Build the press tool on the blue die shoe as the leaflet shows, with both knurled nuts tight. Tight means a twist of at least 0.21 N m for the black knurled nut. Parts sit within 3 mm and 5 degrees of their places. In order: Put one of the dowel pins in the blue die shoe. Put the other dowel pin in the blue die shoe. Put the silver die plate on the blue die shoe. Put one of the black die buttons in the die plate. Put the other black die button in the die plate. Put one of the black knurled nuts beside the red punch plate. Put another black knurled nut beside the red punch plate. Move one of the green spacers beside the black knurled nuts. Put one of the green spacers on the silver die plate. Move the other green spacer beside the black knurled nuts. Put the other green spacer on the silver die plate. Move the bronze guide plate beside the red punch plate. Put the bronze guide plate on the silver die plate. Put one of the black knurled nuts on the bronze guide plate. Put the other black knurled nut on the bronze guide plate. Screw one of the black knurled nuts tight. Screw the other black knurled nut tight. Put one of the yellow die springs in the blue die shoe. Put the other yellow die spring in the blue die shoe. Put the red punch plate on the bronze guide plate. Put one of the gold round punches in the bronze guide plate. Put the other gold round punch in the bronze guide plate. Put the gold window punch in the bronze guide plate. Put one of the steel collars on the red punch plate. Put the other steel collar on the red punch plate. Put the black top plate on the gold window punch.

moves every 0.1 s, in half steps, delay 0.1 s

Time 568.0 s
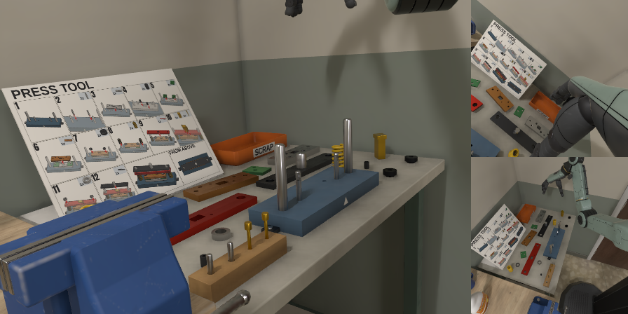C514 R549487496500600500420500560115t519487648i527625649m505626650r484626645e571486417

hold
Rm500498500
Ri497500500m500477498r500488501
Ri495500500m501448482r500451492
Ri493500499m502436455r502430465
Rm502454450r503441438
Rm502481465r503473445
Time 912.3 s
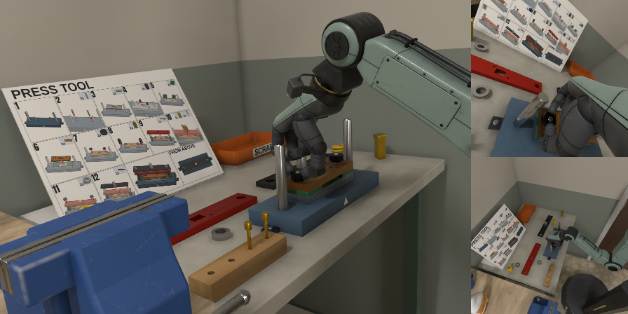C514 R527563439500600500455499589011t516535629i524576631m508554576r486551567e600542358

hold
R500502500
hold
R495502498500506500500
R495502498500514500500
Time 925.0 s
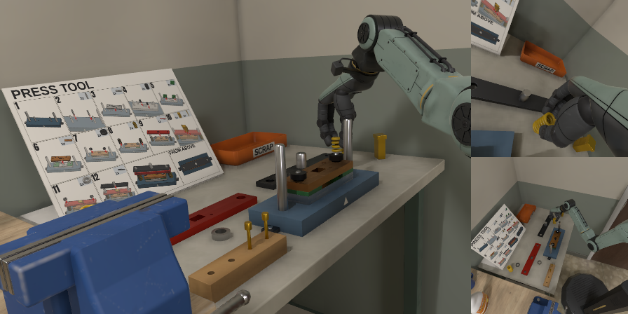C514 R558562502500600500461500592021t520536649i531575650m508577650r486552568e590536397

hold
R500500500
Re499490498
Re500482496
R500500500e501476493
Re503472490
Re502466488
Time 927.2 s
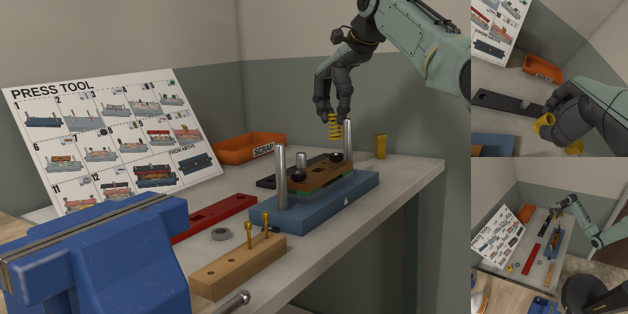C514 R555545496500600501456499590021t520536649i531575650m508577650r486552568e590521393

R452466414500476500500
R448472411498474501500
R448476411496474500500
R448478411496474502500
R448476411498474501500
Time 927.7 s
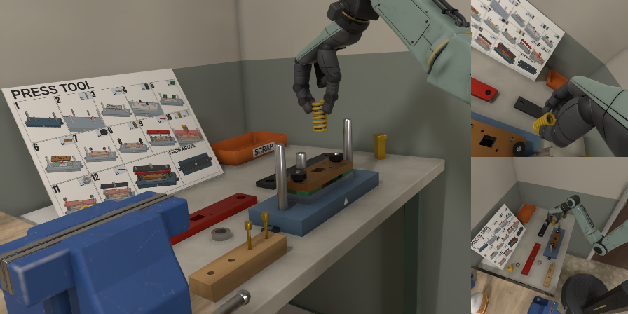C514 R542536472501600501437500577021t520536649i531575650m508577650r486552568e589524384

R449476408498474501500
R448476409498474501500
R448476411498474501500
R448476411496474502500
R449478413496474502500
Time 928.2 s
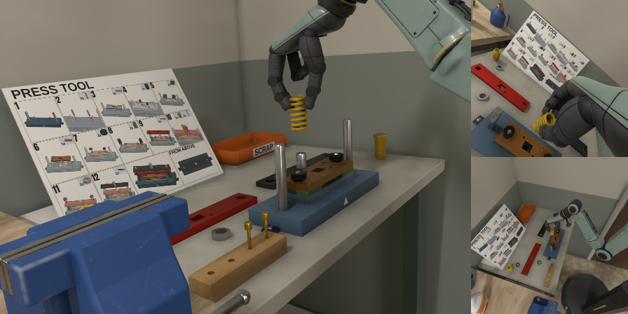C514 R527529445500600501418500558021t520536649i531575650m508577650r486552568e589525374

R454478419498476501500
R460484428498478501500
R471500451498484501500
R485516474498492501500
R494516490
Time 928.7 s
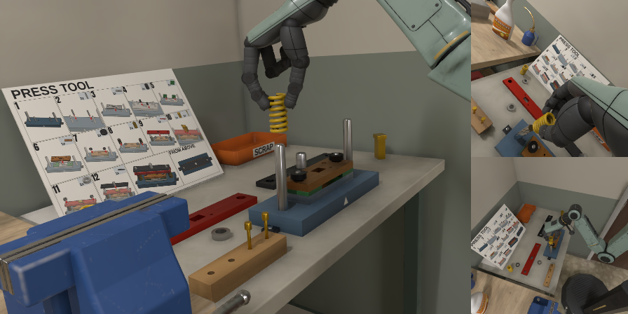C514 R518527430500600501410500544021t520536649i531575650m508577650r486552568e589526371

R498506496
R499500498498498501500
hold
hold
hold
R500500500497502499500
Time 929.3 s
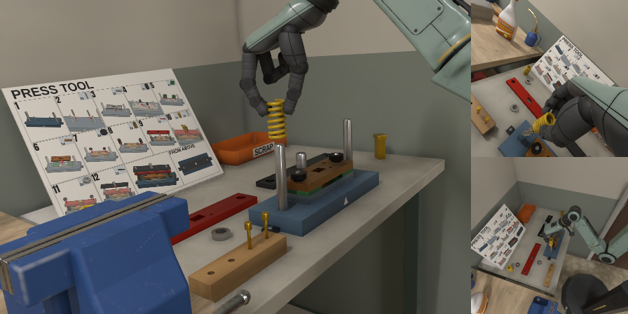C514 R518529429500600500410500543021t520536649i531575650m508577650r486552568e590526370

R500500500495502498500
R498500501494500496500
R498502501496500495500
R498502501496500495500
R500500500495500498500
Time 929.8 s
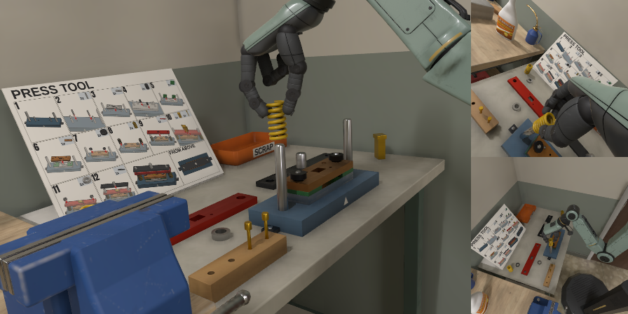C514 R518529428503600496410505543021t520536649i531575650m508577650r486552568e588526372

R500500500495500498500
R501502502494500496500
hold
R500500500
hold
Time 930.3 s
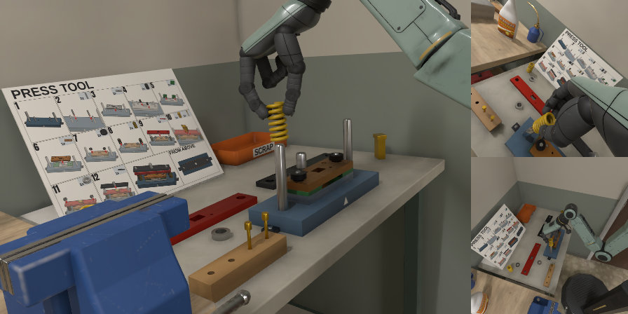C514 R518530429506599491410509543021t520536649i531575650m508577650r486552568e586525374

hold
R500506500
R500512500500498500500
R500518500
R500524500
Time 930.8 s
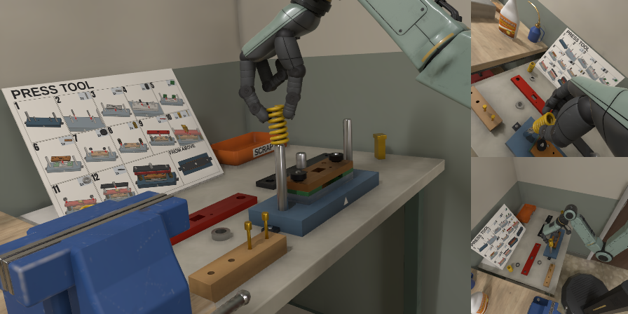C514 R518531428506599491410509542021t520536649i531575650m508577649r486552568e587525373

R502540499
R500548500
R502550499
R502550499
R502550499
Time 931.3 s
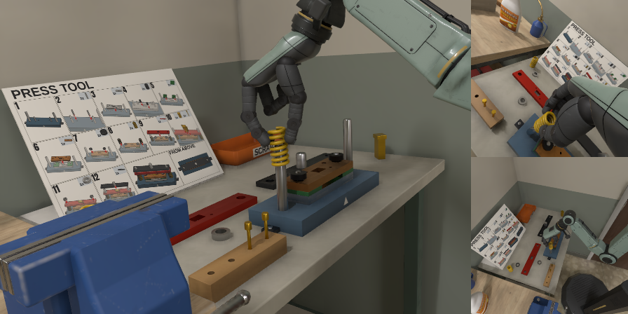C514 R518543428506599491410509542021t520535649i531575650m508576649r486552568e591526369

R500548500
R500548500
R498548501
R498544501t502515495i498493498
R498538501
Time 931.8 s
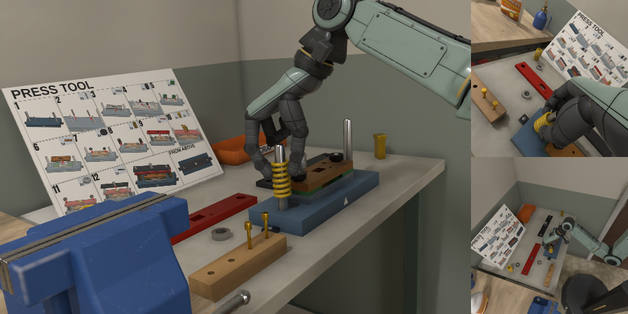C514 R518556428506599491410509542021t520535649i531575650m508576649r486552568e595526363

R500522500
hold
hold
R500500500t501512497i499495499m500497499
Rt500504499i500498500m500499500
Rt500499500i500501500m500501500
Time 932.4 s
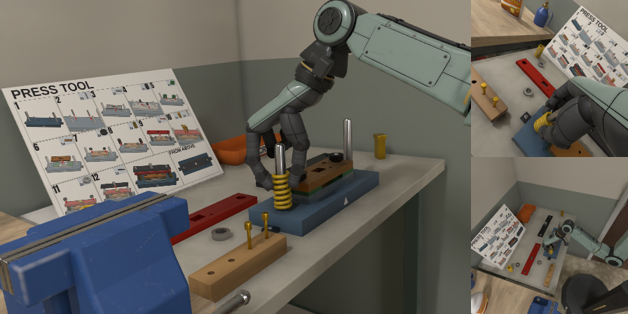C514 R518560428505599492410509542022t520534648i531575650m508576649r486552568e596526362

hold
Rt500499500m500501500
Ri500501500
Rt500498500i500503500m500503500
Rt500494500i500509500m500508500r500498503
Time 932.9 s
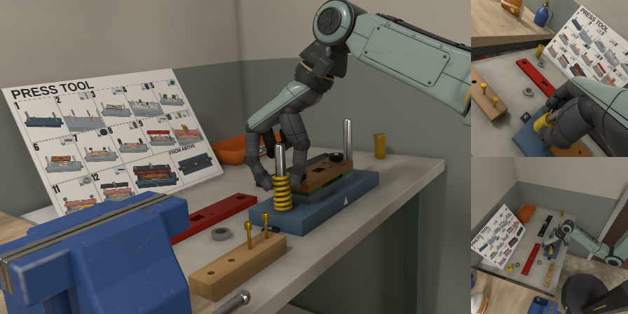C514 R518560428506599491410509542027t520532649i531577650m508578649r486552568e596526362

Rt500493500m500508500r500497507
Rt500496500m500505501r500497508
Rr500499507
Rt500501500r500499505
R500496500
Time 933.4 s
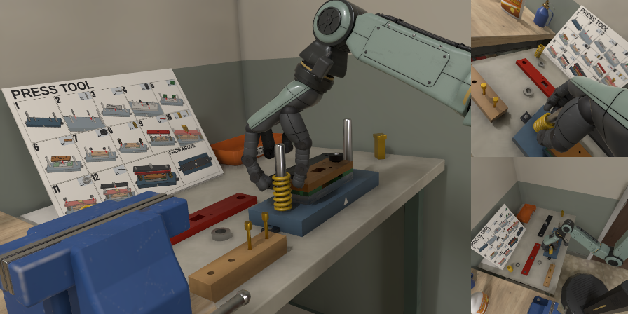C514 R518560428506599491410509542041t520526649i531585650m508586650r487549577e596526362

R500474500r500500502
R500450500
R500438500
R500436500500500500500
R500434500
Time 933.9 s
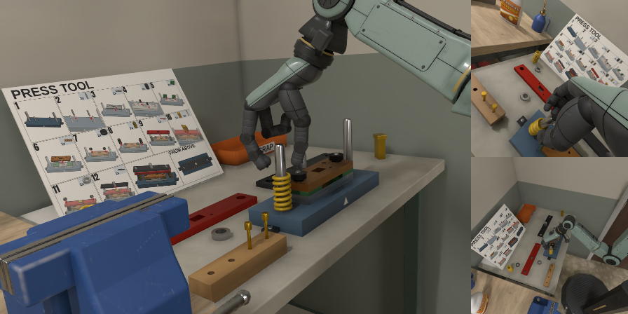C514 R518549428505600492410508542040t520527649i531585650m508586650r487549580e594526364

R498432501
R500434500
R498434501t499498500i500502500m500502500
R494434500
R480444499
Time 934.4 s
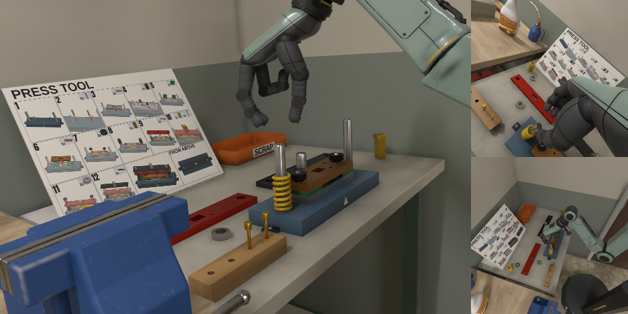C514 R517529428505600492410508542042t519525649i531587650m508587650r487549580e586525374

R445480499500498500500t500499500
R412516497503498501500
R397532497503498503500
R395534498503498503500
R395536498503498503500
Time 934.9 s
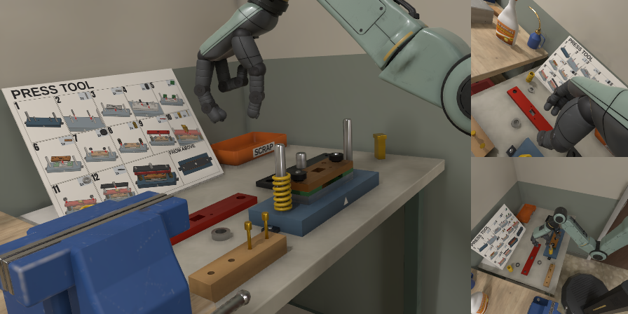C514 R498530428505600494409507541044t519525649i531587650m508588650r487549580e578523378

R395536498504498505500
R395536498505498507500
R396536495504498505500
R396534495504498505500
R395534498505498507500
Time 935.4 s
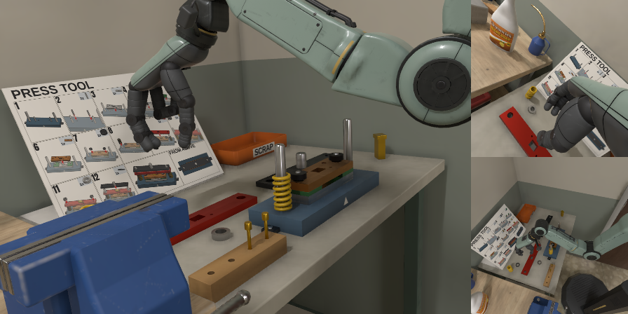C514 R469540427504600496408505539044t519525649i531587650m508588650r487549580e565519381

R395536498505498507500
R397536497504498505500
R406532497504498505500
R418530499504498505500
R445532499
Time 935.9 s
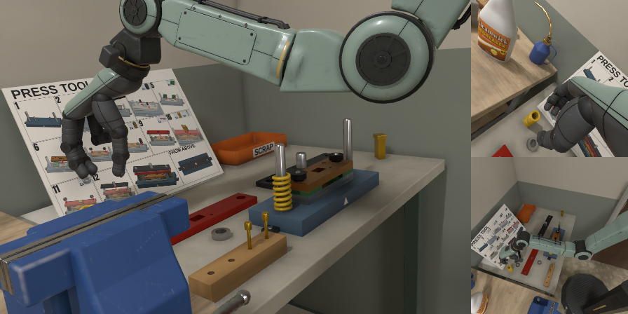C514 R440550426502600499407502537044t519525649i531587650m508588650r487549580e545510385

R473532498
R491522499502500504500
R498510501
hold
hold
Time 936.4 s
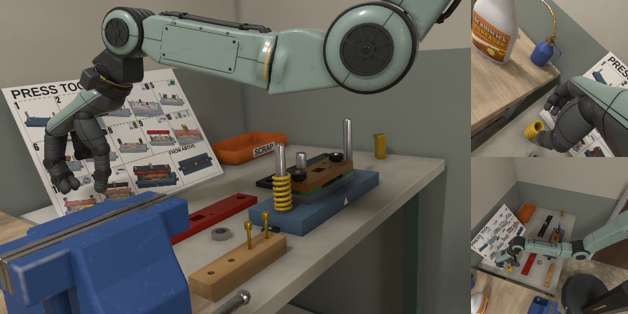C514 R436555426500600500407500537044t519525649i531587650m508588650r487549580e544508385

hold
R503522501
R503542501
R502548499
R500540500
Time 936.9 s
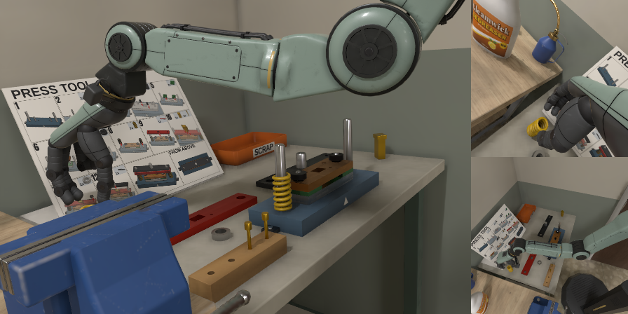C514 R436561426500600500407500537044t519525649i531587650m508588650r487549580e544509384

R500530500
R500520500
R502510499
hold
hold
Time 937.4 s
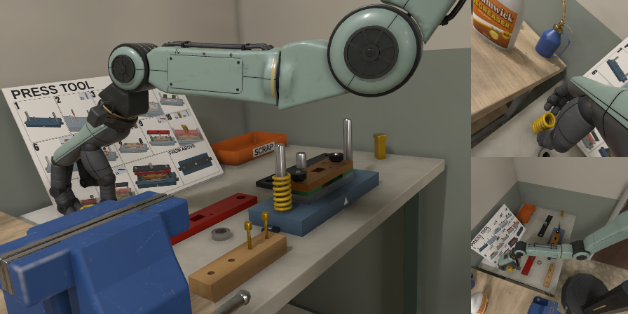C514 R436567426500600500407500537044t519525649i531587650m508588650r487549580e545509384

Rt500502500i500498500m500498500
Rt500505500i500495500m500495500
Rt500505500m500495500
Rt500505500i500495500m500495500
Rt500504500i500495500m500495500
Rt500504500i500495500m500495500
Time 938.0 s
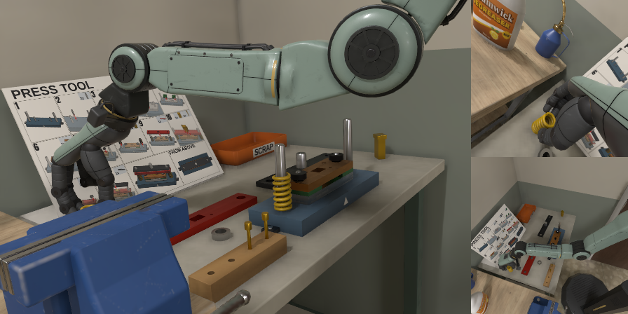C514 R436567426500600500407500537032t520530649i531581650m508582650r487549580e545509384

Rt500504500i500495500m500495500
Rt500504500i500495500m500495500
Rt500499500i500495500m500498500
Rt500503499i500499499m500498499
Rt501510498i499497499m500496498r500500497
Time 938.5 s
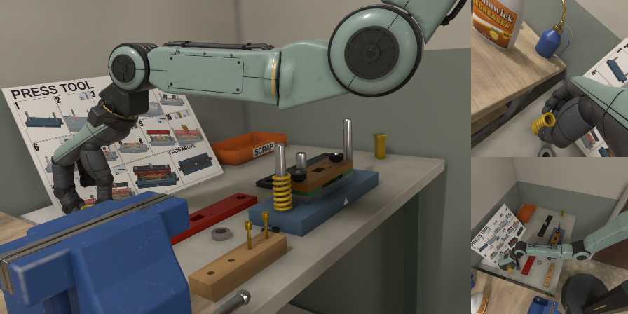C514 R436567426500600500407500537024t520532649i531575650m508576650r487549580e545509384

Rt501517496i499495498m500494497r500500496
Rt501516496
Rt501515496i499492498m500492497r500500497
Rr500500497
Rr500500497
